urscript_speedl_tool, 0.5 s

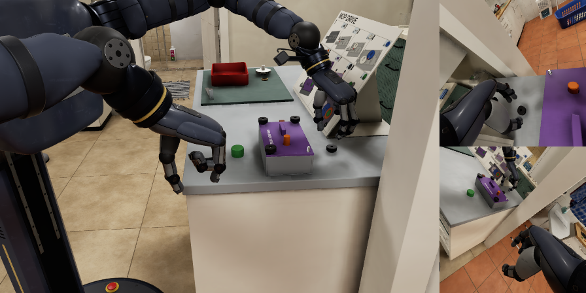R -46 280 449, 0 100 0, 90 0 43, 27, tips 15 17 124, 15 75 125, 6 43 74, -10 41 66, -21 39 59. L 246 347 756, 0 100 0, -65 0 76, 40, tips 15 -19 124, 24 -74 126, 6 -75 125, -10 -41 66, -21 -39 60. Base. Camera 1286, -2 45 89, 100 4 0

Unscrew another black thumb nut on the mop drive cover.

speedl(in_tool([0.000, 0.000, 0.000, 0.00, 0.00, 0.00]), a=5) # right
rq_move(184) # right
set_thumb([0.000, 0.000, 0.000]) # right
set_index([0.000, 0.000, 0.000]) # right
set_middle([0.000, 0.000, 0.000]) # right
set_ring([0.000, 0.000, 0.000]) # right
set_little([0.000, 0.000, 0.000]) # right
speedl(in_tool([0.091, 0.166, -0.092, 0.00, 0.01, 1.55]), a=5) # left
rq_move(148) # left
set_thumb([0.000, 0.000, 0.000]) # left
set_index([0.000, 0.000, 0.000]) # left
set_middle([0.000, 0.000, 0.000]) # left
set_ring([0.000, 0.000, 0.000]) # left
set_little([0.000, 0.000, 0.000]) # left
set_base([0.000, 0.000, 0.000])
